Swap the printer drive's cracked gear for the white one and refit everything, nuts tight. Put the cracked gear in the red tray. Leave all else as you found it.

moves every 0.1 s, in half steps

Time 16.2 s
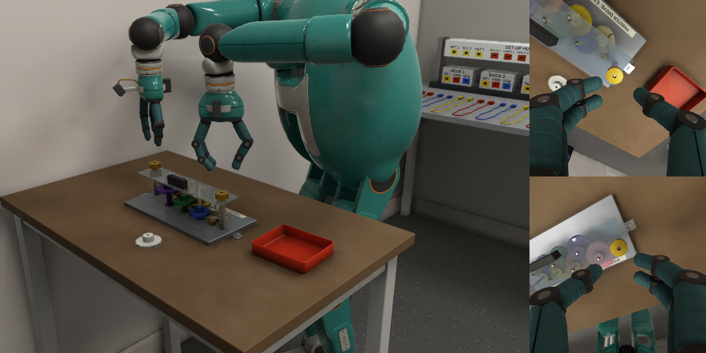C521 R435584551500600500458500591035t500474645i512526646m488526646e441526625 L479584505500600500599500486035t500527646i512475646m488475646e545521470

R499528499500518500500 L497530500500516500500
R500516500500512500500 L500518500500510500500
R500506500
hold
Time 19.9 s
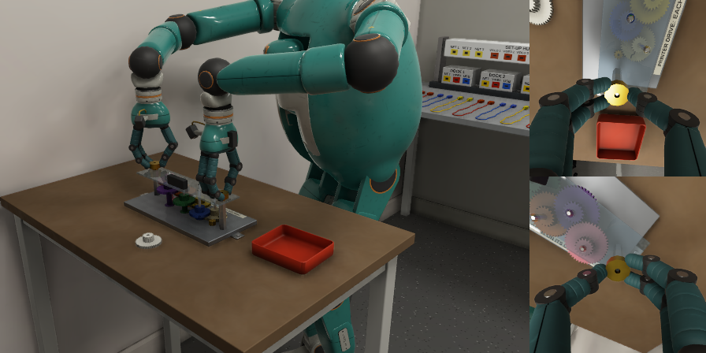C521 R433600552500600500400500508017t500481645i512516646m488514646e442532625 L478600505500600500561500580016t500518645i512485646m488484646e544531471

R500500500499394499500t500522489i500481492 L499498499497396500500
R500500500500396497500m500482492e500492497 L500498500497394500500
R500498500500396500500t500523489 L501498499499394501500
R501498499500396500500i500480492 L501498499500396500500t500477489i500516493m500517492
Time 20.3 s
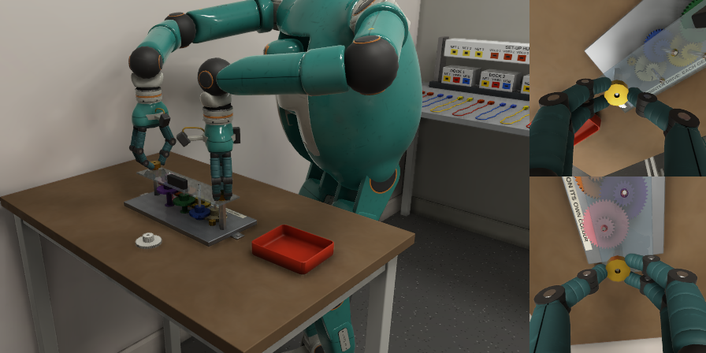C521 R433600552500600500431500428017t500481645i512516646m488514646e442531625 L477600505500600500477500597016t500518645i512485646m488484646e544532471

R501500499499396499500t500524489m500481492 L501498499500396500500t500482493i500512496m500513495
R500500500499394499500e500494497 L501498499499396501500t500479491i500514495m500515494
R500498500500394500500 L501498499497394500500t500482493i500512496m500514495
R500498500500396500500 L500498500499394499500i500512495
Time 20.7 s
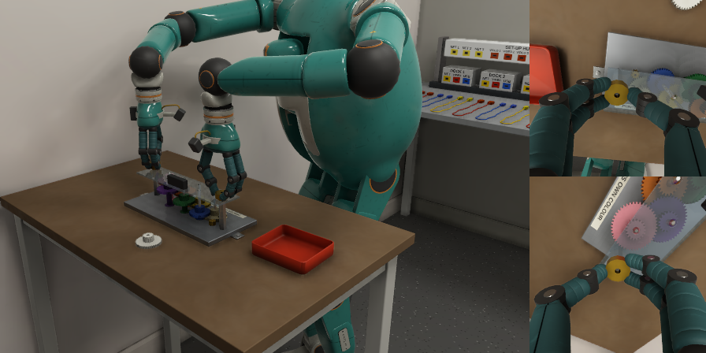C521 R433600551500600500493500400017t500481645i512516646m488514646e442530625 L477600504499600500420499561017t500518645i512485646m488484646e545533472

R500500500500396500500 L501498501500396500500t500480491i500513494m500515494
R500500500500396500500 L501498501500396500500t500481492i500513495m500514494
R500498500500394500500e500492497 L501498501500396500500
R500498500500394500500 L501498501499396499500t500479491i500515494m500516493
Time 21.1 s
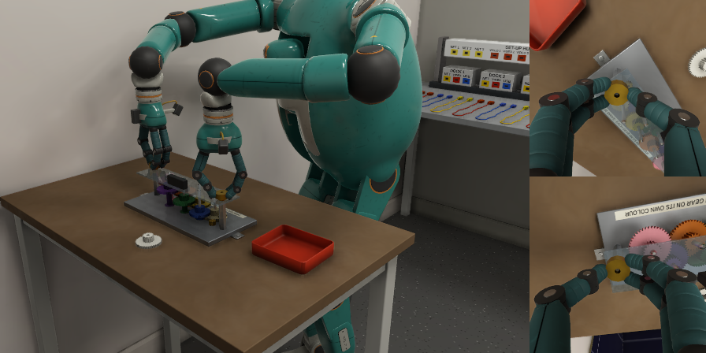C521 R433600551500600500572500431017t500481645i512516646m488514646e442530624 L477600504500600500403500477017t500518645i512485646m488484646e545536472

R500500500500396500500 L501498501499394499500t500477489i500516493m500518492e500502500
R500500500500396500500 L501498501499394501500t500474488i500518492m500520492
R500498500499394499500 L501498501499396501500
R500498500499394499500e499494499 L500498503500396500500t500477489i500516493m500518492
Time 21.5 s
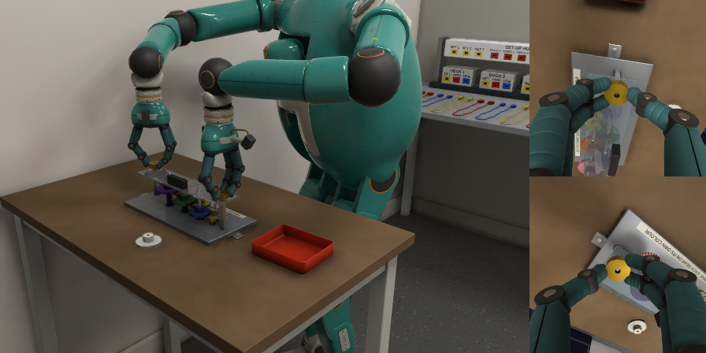C521 R433600551500600500600500503017t500481645i512516646m488514646e442530624 L478600504500600500448499415016t500518645i512485646m488484646e545537472

R500500500500396500500 L500498503500396500500t500481492i500513495m500515494
R500500500499396501500 L500498503500396500500t500478490i500515493m500517493
R500498500500396500500i500479491 L499498501500396500500t500476488i500517492m500519492
R500498500500396500500e500494500 L499498501500394500500t500474487i500518492
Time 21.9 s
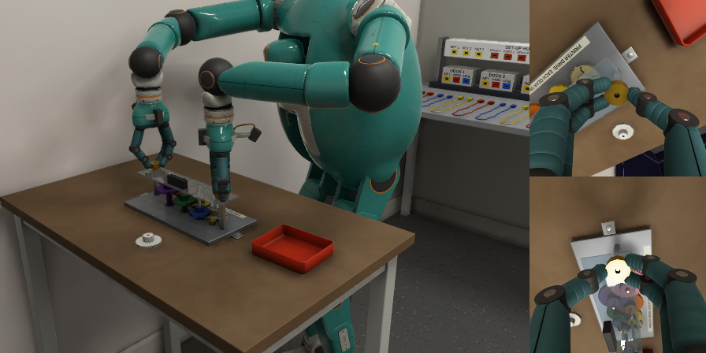C521 R433600551500600500576500565017t500481645i512516646m488514646e442529624 L478600504500600500514500401017t500518645i512485646m488484646e546540473

R500500500499408499500 L499498501499408501500
R500500500499432499500 L499498501499434501500
R500500500500460500500 L499498501500460500500
R500500500500484500500
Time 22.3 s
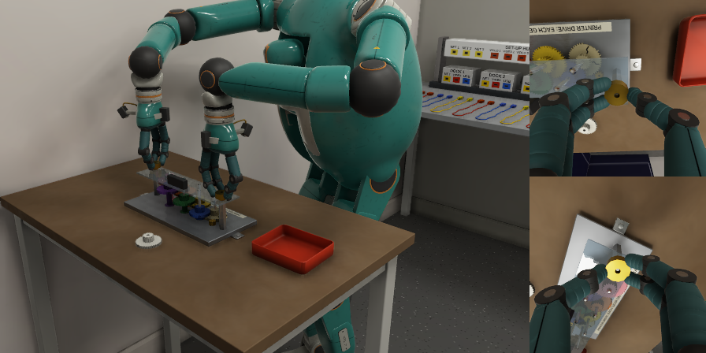C521 R433600551500600500524499597017t500481645i512516646m488514646e442529624 L478600504500600500569500427016t500518645i512485646m488484646e546541473

L499498501500496500500
hold
hold
Rt500512495i500489496m500490496 Lt500487495i500509497m500510496
R500498500t500501500i500499500m500499500 Lt500499500i500501500m500501500
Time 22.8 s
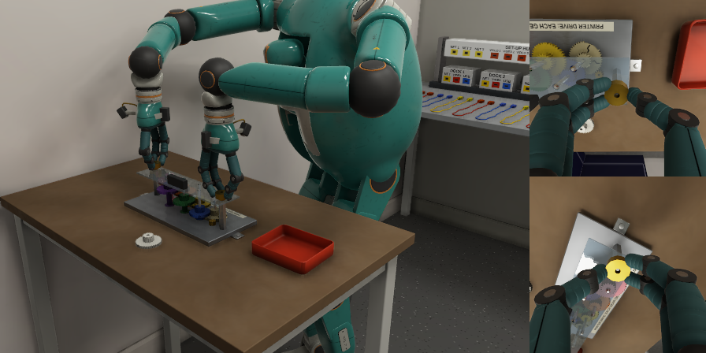C521 R433600551500600500523499597017t500481645i512516646m488514646e442529624 L478600504500600500570500429017t500518645i512485646m488484646e546542473

Rt500499500i500501500m500501500 Lt500501500i500499500m500499500
Rt500498500i500503500m500503500 Lt500502500i500497500m500497500
Rt500497500i500503500m500504500 Lt500503500i500496500m500496500
Rt500494500i500507500m500509500 Lt500505499i500492500m500493500
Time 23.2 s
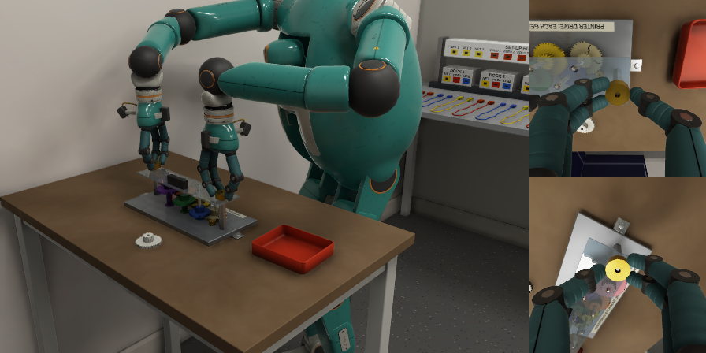C521 R433600551500600500523500597022t500478645i512519647m488516647e442529624 L478600505500600500570500429022t500521646i512483646m488482646e546542473

Rt500495500i500507500m500510500 Lt500506499i500491500m500493500
Rt500498500i500505500m500506500 Lt500503500i500494500
Ri500502500 Li500498500m500498500
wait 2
L500498500
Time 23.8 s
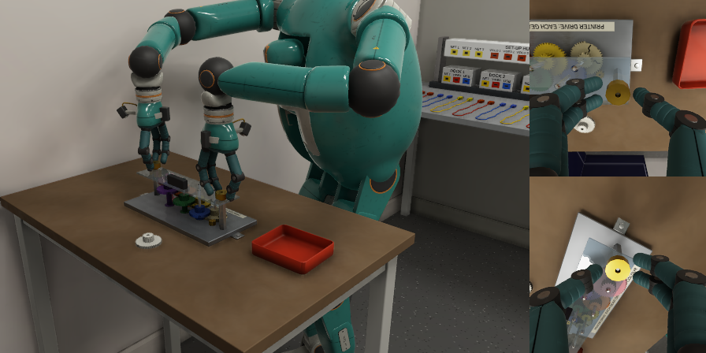C521 R433600551500600500523500597034t500474645i512525647m488525647e442529624 L478599505500600500570500428034t500526646i512475646m488475647e546542473

R500498500500508500500 L500498500500510500500
R500500500500526500500 L499500499500528500500
R500502500500554500500 L500502500500552500500
R500502500501582501500e499496501 L500502500500580500500
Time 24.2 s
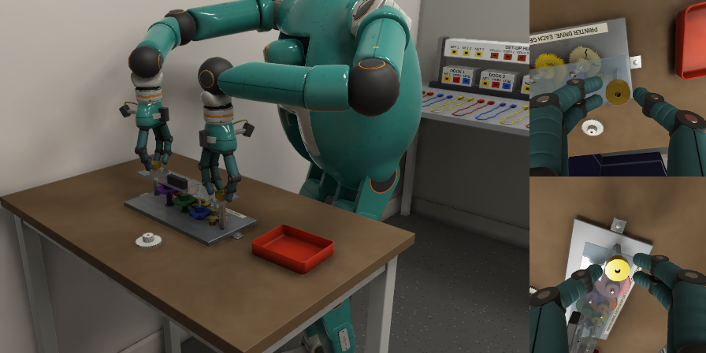C521 R433600551500600500536500593034t500474645i512525647m488525647e442529624 L478599504500600500559500419034t500526646i512475646m488475647e546541473

R500500500501598501500 L500500500501598499500
R499498501501602501500 L500500500501604499500
R499500501500604500500 L499498499501604501500e500482497
R500500500500606500500 L500500500501604501500
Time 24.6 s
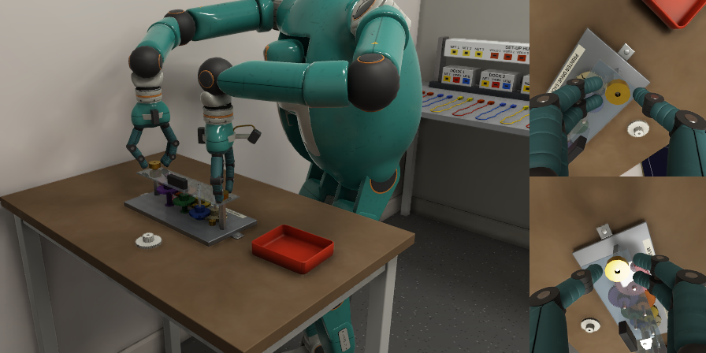C521 R433600552500600500593500537034t500474645i512525647m488525647e442529624 L478600504500600500480500402034t500526646i512475646m488475647e545538472

R500500500501606501500e501498499 L500500500500606500500
R500502500501604501500 L501500501501606499500
R499498499500604500500 L500498500501604499500
R500500500500604500500 L500500500500604500500
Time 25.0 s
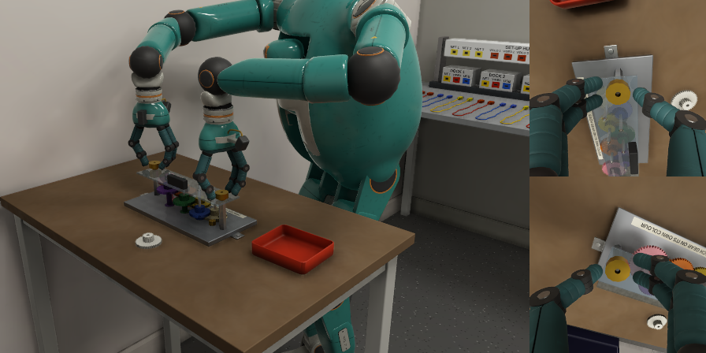C521 R433600551500600500595500469034t500474645i512525647m488525647e442529624 L478599505500600500422500437034t500526646i512475646m488475647e545536472

R500500500501604501500e500498500 L500500500501604501500
R501500499501604501500 L500500500501604501500
R500498500500606500500 L500500500500606500500
R500500500500606500500 L500500500501606499500
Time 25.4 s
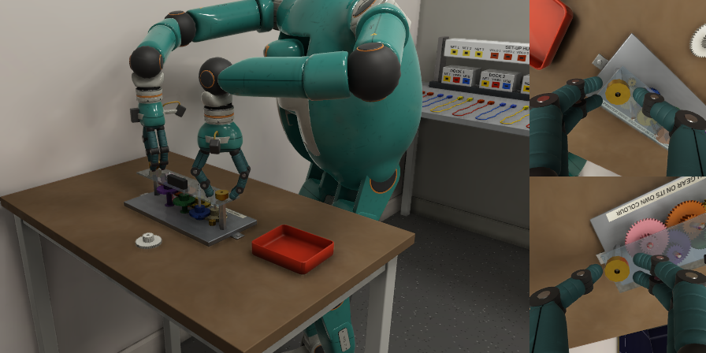C521 R433600551500600500536500407034t500474645i512525647m488525647e442530624 L478600505500600500402500520034t500526646i512475646m488475647e545534472

R499500501500604500500e500498500 L500500500501604499500
R500500500500604500500 L500500500500604500500
R500500500500604500500 L500500500501604501500
R501502501501604499500 L500500500503604500500
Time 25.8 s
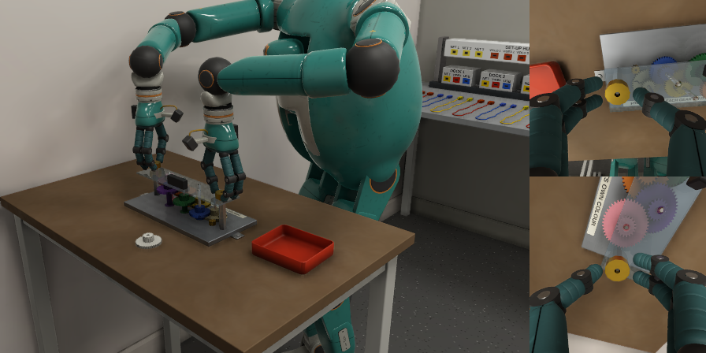C521 R433600551500600500460500408034t500474645i512525647m488525647e442530625 L478600505500600500445500583034t500526646i512475646m488475647e545533472

R500500500503604500500e501500499 L500500500500604500500
R500498500501604501500 L500500500500606500500
R500498500501606501500 L500500500501606499500
R500502500500606500500 L499498499501604499500
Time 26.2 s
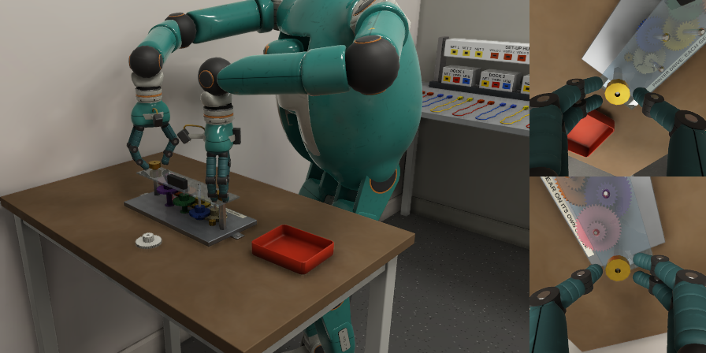C521 R433600552500600500407500464034t500474645i512525647m488525647e442531625 L478600504500600500520500598034t500526646i512475646m488475647e544531471

R501500499500604500500e500500500 L500500500501604501500e499486499
R500500500501604501500 L500500500501604501500
R500498500501604501500 L500500500500604500500
R500500500500604500500 L500500500501604499500
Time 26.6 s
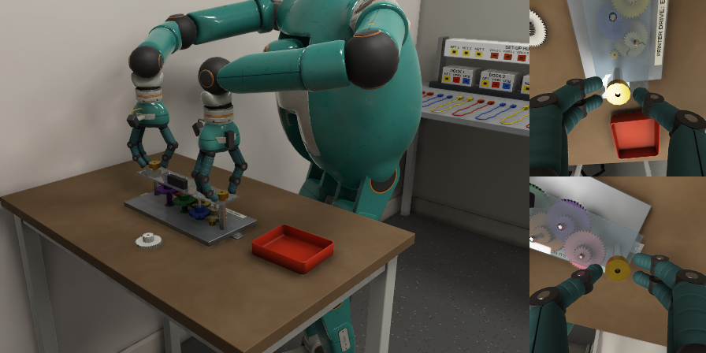C521 R433600552500600500408500540034t500474645i512525647m488525647e442532625 L478600504500600500583500555034t500526646i512475646m488475647e544529471

R500500500500604500500e500502500 L500500500501604499500
R500502500501604501500 L500500500500604500500
R500500500501592501500 L500500500500592500500
R500500500500568500500 L500500500501568499500
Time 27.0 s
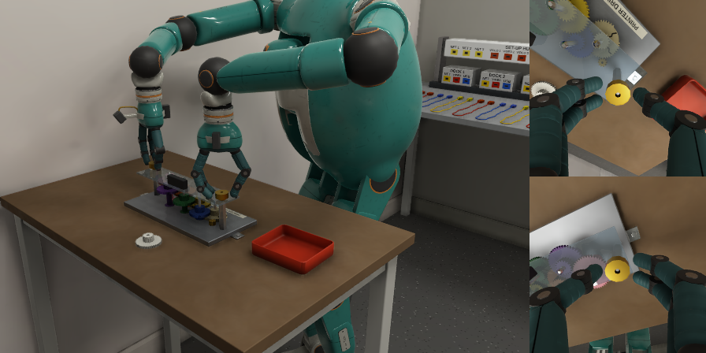C521 R433600552500600500453500589034t500474645i512525647m488525647e443533625 L478600505500600500600500491034t500526646i512475646m488475647e543528471

R500500500500540500500 L500500500501540499500
R500500500500516500500 L500500500500516500500
hold
hold
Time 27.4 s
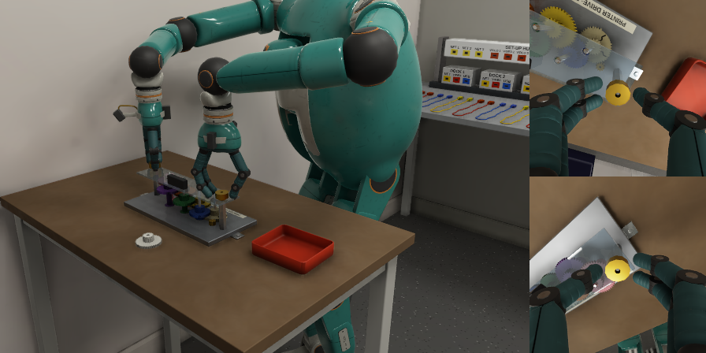C521 R433600552500600500477500597034t500474645i512525647m488525647e443534625 L478600505500600500594500466034t500526646i512475646m488475647e543528471

hold
Rt500504500i500495500m500495500 Lt500495500i500504500m500505500
hold
Rt500504500i500494500m500495500 Lt500495500i500504500m500505500
Rt500504500i500494500m500495500 Lt500495500i500504500m500505500
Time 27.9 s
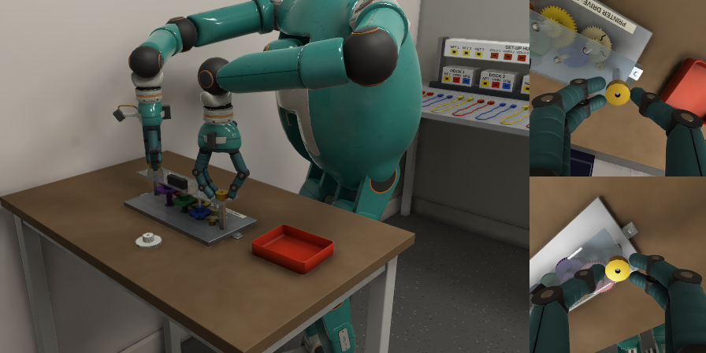C521 R433600551500600500477500597026t500478645i512520647m488520647e443534625 L478600505500600500594500466026t500522646i512479646m488480647e543528471

Rt500499500i500494500m500495500 Lt500500499i500504500m500505500
Rt500499500i500494500m500495500 Li500504500m500505500
Ri500499500m500495500 Lt500501500i500504501m500501500
Rt500505499i500497499m500498499 Li500504500
Rt500511497i500493497m500494497 Li500505500m500499500
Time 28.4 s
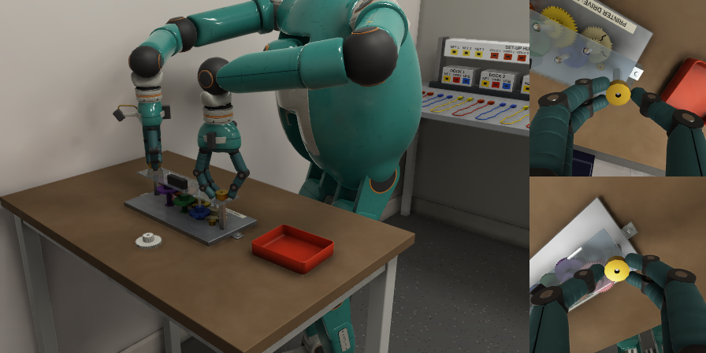C521 R433600552500600500477500597022t500478645i512516647m488516647e443534625 L478600505500600500594500466023t500523646i512484647m488482647e543528471

Rt500517494i500488495m500490495 Li500501500m500501500
Rt500516494i500487495m500488495 Lt500493497i500505498m500506498
Rt500516494 Lt500488496i500509497m500510497
Rm500488496 Lt500485495i500511496m500511496
Lt500489496i500509496m500509497
